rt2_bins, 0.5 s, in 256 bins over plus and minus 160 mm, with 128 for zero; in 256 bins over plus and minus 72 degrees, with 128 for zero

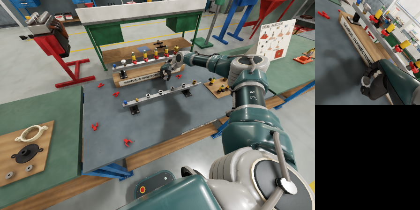R 686 -320 42, 3 -2 -100, 89 45 2, 26, tips 15 23 124, 24 64 126, 6 65 125, -10 40 60, -21 40 54. Base. Camera 124 -32 552, 55 -22 -80, -37 -93 0

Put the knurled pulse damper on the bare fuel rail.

0 99 173 155 105 109 193 226 129 134 125 128 125 127 127 126 127 127 129 126 128 129 126 128 128 128
